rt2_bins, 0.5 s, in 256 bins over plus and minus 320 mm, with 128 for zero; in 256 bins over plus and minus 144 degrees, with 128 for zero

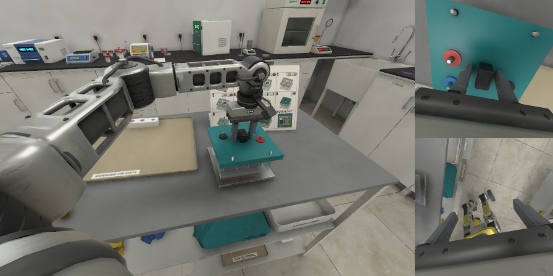R 330 -249 360, 0 0 -100, -29 -96 0, 110. L 530 150 131, 1 0 -100, -65 76 0, 46. Base. Camera 114 43 451, 68 39 -62, 50 -86 0

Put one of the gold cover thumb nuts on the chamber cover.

0 128 128 128 128 128 128 0 128 128 152 128 128 128 149 128 128 128
